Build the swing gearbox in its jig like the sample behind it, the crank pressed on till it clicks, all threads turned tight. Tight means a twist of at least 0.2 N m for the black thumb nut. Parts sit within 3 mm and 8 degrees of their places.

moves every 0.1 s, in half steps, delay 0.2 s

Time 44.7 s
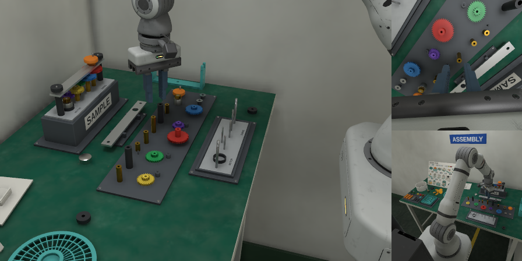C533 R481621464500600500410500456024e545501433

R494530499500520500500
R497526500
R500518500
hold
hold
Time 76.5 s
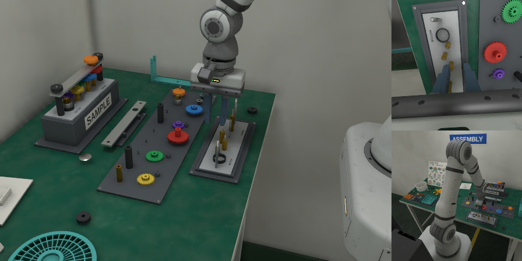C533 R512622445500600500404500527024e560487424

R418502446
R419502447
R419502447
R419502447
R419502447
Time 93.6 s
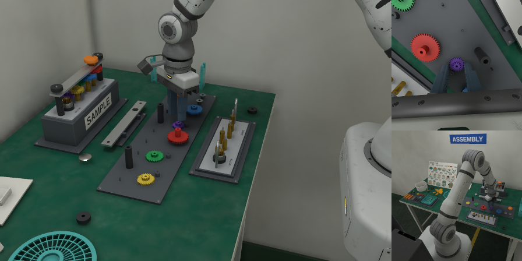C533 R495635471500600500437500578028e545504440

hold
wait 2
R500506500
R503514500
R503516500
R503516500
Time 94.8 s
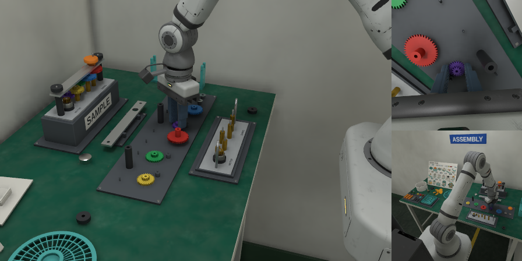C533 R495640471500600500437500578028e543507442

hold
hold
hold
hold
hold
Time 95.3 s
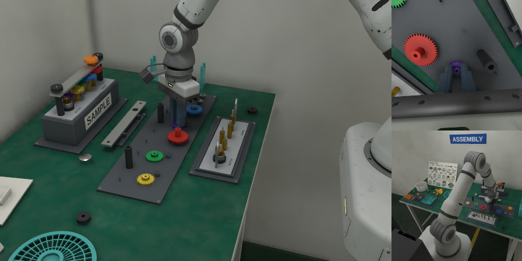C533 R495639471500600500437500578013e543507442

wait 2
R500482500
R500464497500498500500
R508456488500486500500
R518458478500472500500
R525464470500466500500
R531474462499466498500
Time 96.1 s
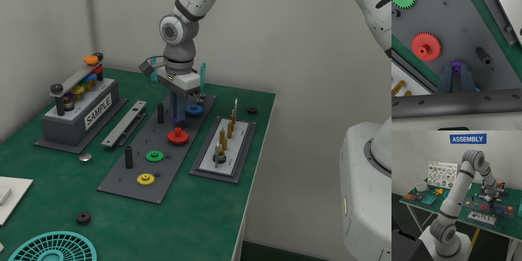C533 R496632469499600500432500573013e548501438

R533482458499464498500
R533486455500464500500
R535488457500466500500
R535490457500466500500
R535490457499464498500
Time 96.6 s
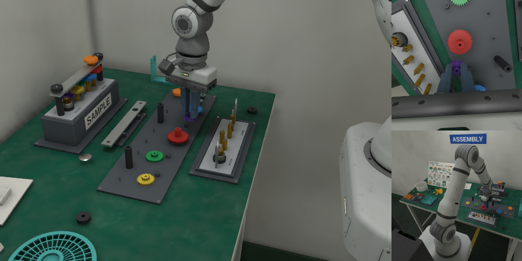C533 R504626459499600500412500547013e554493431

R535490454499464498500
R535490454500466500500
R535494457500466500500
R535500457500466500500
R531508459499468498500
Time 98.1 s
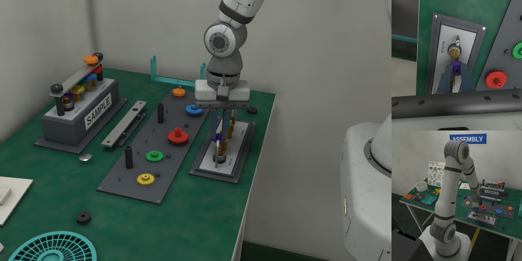C533 R519628440500600500400500497013e559488423

R500512500
R502514499
R500510500
R500502500
hold
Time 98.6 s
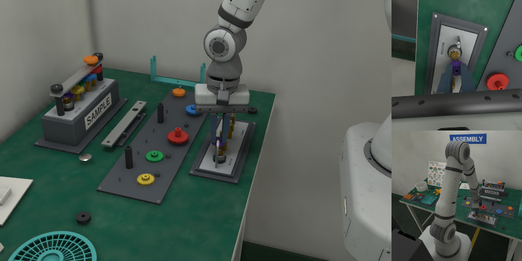C533 R519631440500600500400500496013e557489424

hold
R500506500
R500514500
R500514500
R500508500500500500510
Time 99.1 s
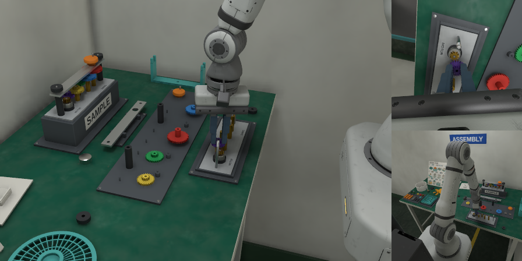C533 R519633440500600500400500496013e556490424

hold
hold
R500500500
hold
hold
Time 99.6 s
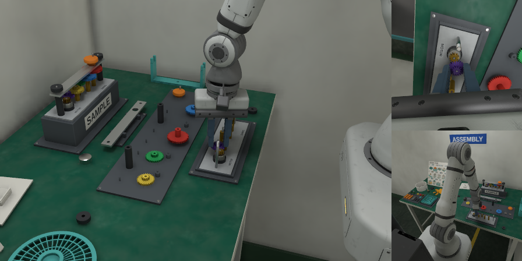C533 R519633440500600500400500496023e555491425

R499484498
R492472496500504500500
R469472481500510500500
R441482465500514500504
R425494455500516500500
R424500453500516500500
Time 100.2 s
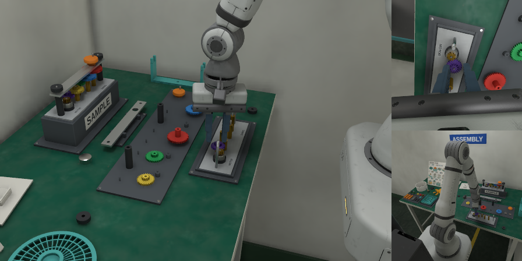C533 R515629437500600500400500501023e556489420

R425504455500516500500
R424504456500516500500
R425506455498516501500
R427508454498516501500
R433514459498516501500
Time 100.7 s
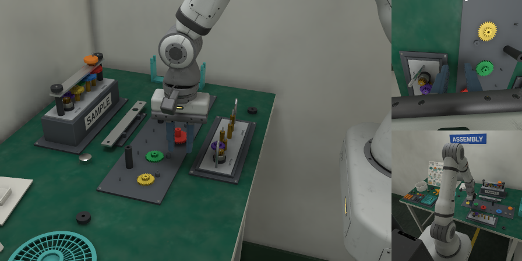C533 R494629425501600500401501516027e545495414

R445520467500516500500
R468524482
R491524495
R500516500
R501506502
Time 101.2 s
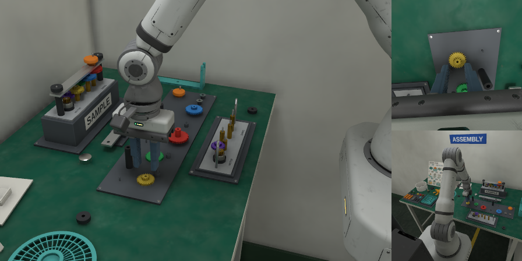C533 R480634416501600500404501527027e536503410

hold
hold
hold
R500506500
R500512497500502500500
R500516497
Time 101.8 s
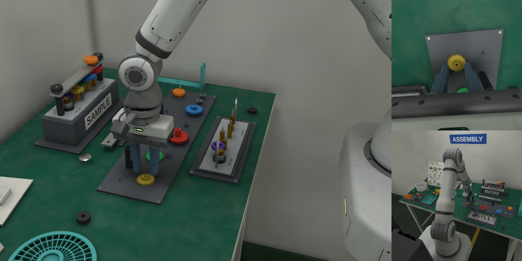C533 R480635417500600500404500527027e536503410

R499514498
R500512500
R500508500
hold
hold
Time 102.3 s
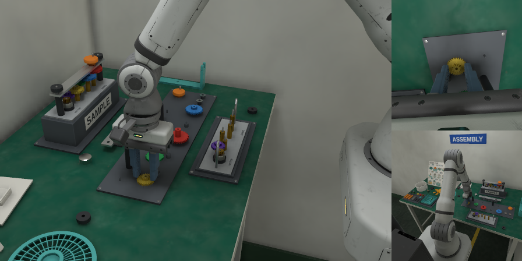C533 R480639416501600500404501528027e534505410

R500500500500500500473
hold
hold
hold
hold
hold
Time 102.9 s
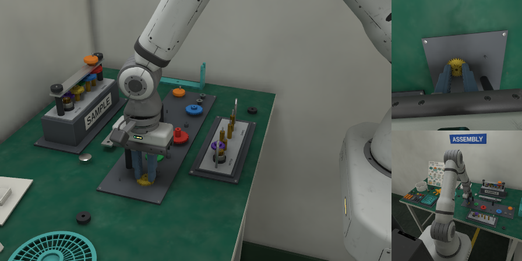C533 R480639416501600500404501528014e533505410

hold
hold
R500482500
R504464502
R521450514500502500500
R543446527500504500500
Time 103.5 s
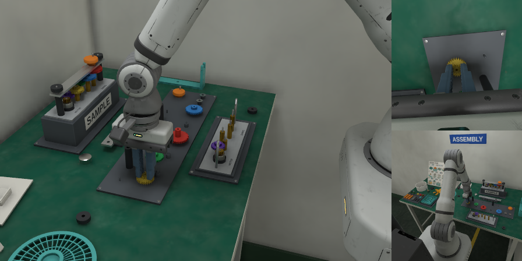C533 R481634417500600500404500528013e536503410

R560456539500506500500
R570472546500506500500
R573482549500506500500
R573484549500506500500
R573486549502506499500
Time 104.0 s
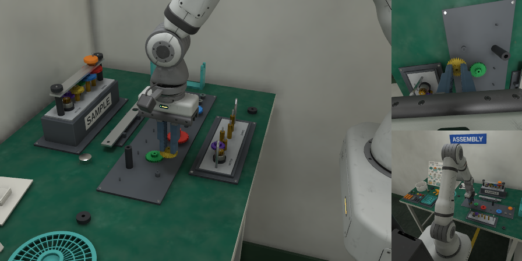C533 R496626427500600500405500533013e549492415

R574486551502506499500
R574488551500506500500
R573490549500506500500
R565496543500506497500
R554506536500504497500
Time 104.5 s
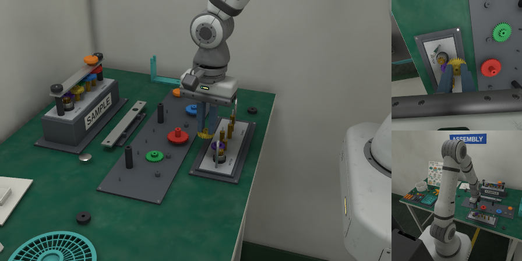C533 R518623442499600500408500538013e562486421

R532516520
R511522507500502500500
R500518500
hold
hold
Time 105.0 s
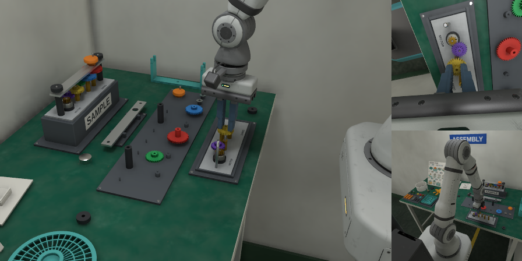C533 R523627445500600500408500540013e563486425

R500500500
hold
hold
R500502500
R500506500500498500500
R500512500
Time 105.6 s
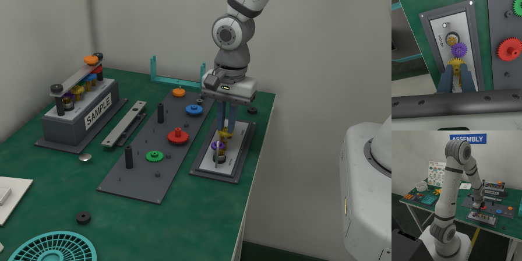C533 R523627445500600500408500540013e562487425

R500514500
hold
hold
R502500499
hold
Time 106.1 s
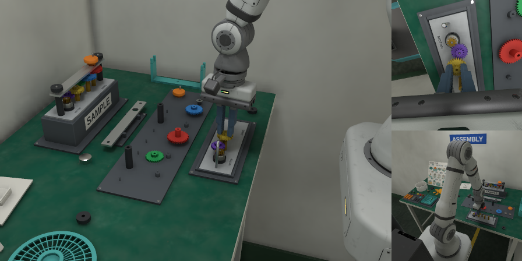C533 R523629445500600500408500539013e560488426

R500502500
R500508500
R500512500
R500512500
R500508500500500500510
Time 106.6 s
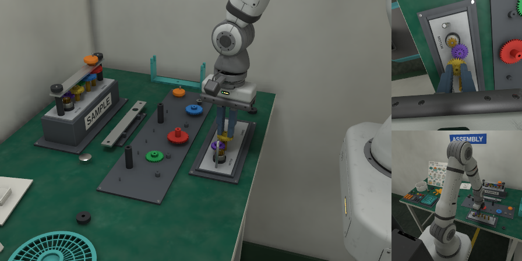C533 R523631445500600500408500539013e559489427

hold
hold
hold
hold
hold
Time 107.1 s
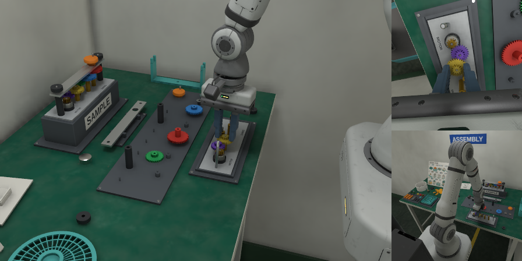C533 R523632445500600500408500539023e558489427

R497484500500502500500
R492472499500504500500
R467474494500508500500
R439486488500514500504
R423496485500516500500
R422502483500516500500
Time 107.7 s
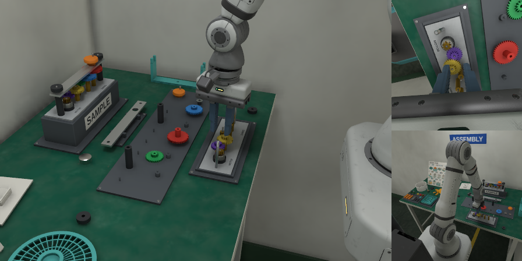C533 R514627444500600500412500547023e558488425

R425506483500516500500
R423508485501514502500
R422508483501514502500
R425510483500516500500
R430516487500516500500
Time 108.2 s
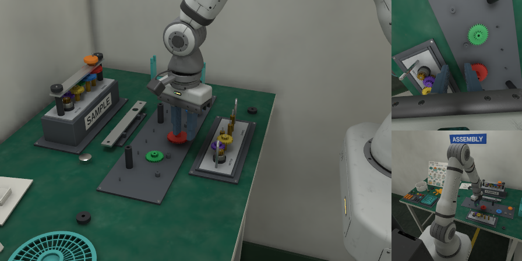C533 R493629439500600500419500559027e547495422

R440522489500514503500
R465526492500508503500
R489524496
R500516500
R501506502500500500500
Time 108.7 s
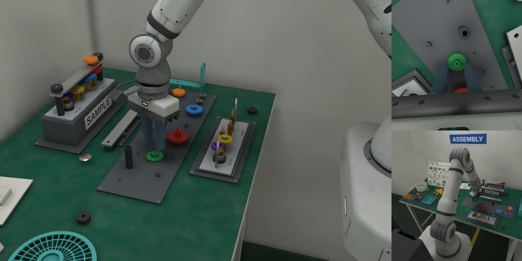C533 R483634437500600500424500565027e538503421

hold
R500500500
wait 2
R500506500
R501512502
R501516502
R502514499
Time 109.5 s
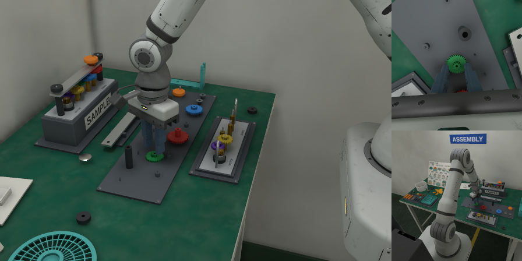C533 R483637437500600500424500565027e537504422

R502512499
R500508500
hold
hold
R500500500500500500473
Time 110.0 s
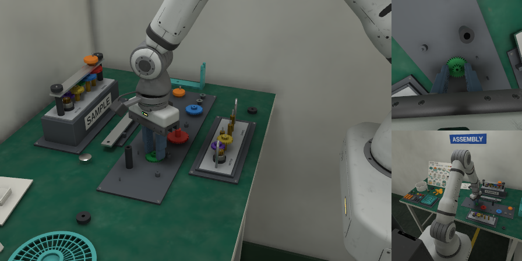C533 R483639437500600500424500565027e535506422

hold
hold
hold
hold
hold
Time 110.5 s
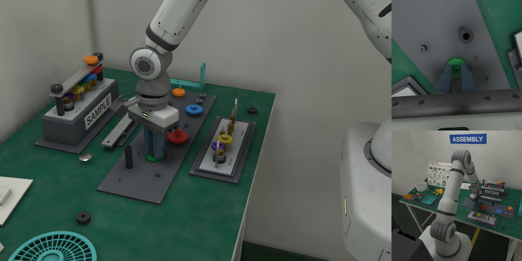C533 R483639437500600500424500565014e535506422

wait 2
R502482499
R504464502
R523448510500492500500
R545444518500482500500
R566452524500478500500
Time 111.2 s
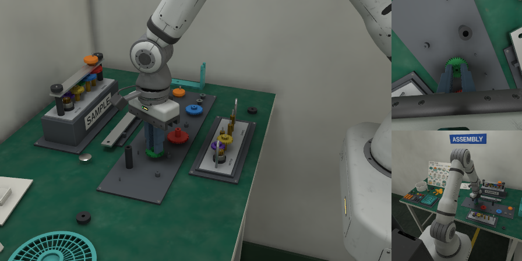C533 R485633438500600500423500564013e540501422

R577466528499478498500
R579474531499478498500
R580478533500478500500
R585480532502478499500
R582484532502480499500
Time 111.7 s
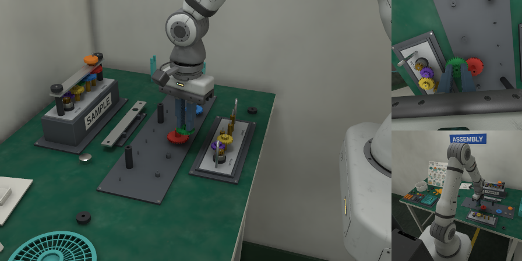C533 R505624446499600499411500546013e555490424

R572492529500480500500
R562502522499480498500
R537514514500486497500
R512520506
R500516500
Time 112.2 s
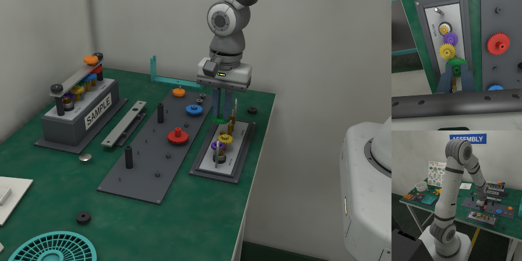C533 R522623452500600500405500530013e565486427

R499508498
hold
hold
hold
R500502500
R500506500
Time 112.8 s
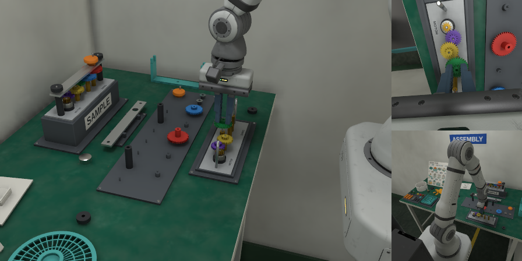C533 R522625452500600500405500530013e563487428

R500512500
R500514500
R500510500
hold
hold
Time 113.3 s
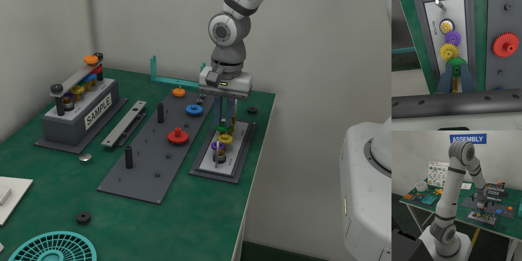C533 R522628452500600500405501530013e561488429

hold
R500506500
R500512500
R500512500
R500508500500500500510
hold
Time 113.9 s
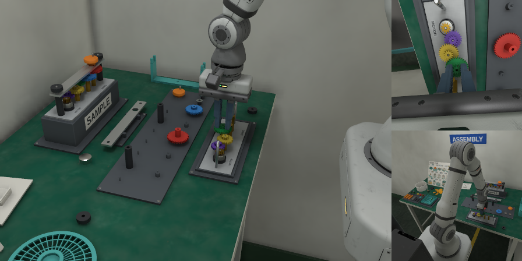C533 R522630452501600500405501530013e559489430

hold
R500500500
hold
hold
R501484502
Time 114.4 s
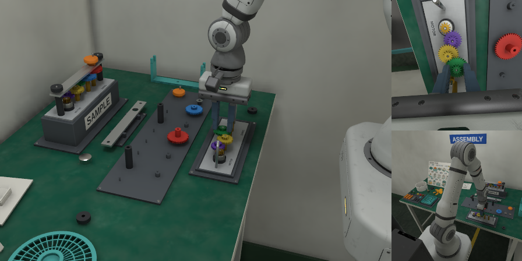C533 R522630452501600500405501530023e559490430

R498470507
R487468528
R475478551500498500504
R469492566
R468500569
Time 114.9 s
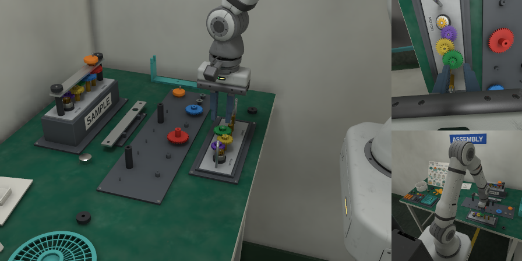C533 R518624460500600500404500529023e562488431

R468504569
R466508569501498502500
R467510570
R468512569
R469518564
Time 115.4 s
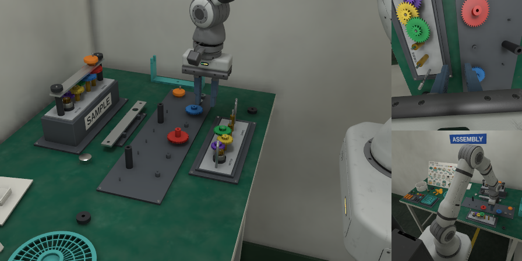C533 R510626479500600500404500528027e557496441

R474524554
R485526533500498500500
R496524511
R500516500
hold
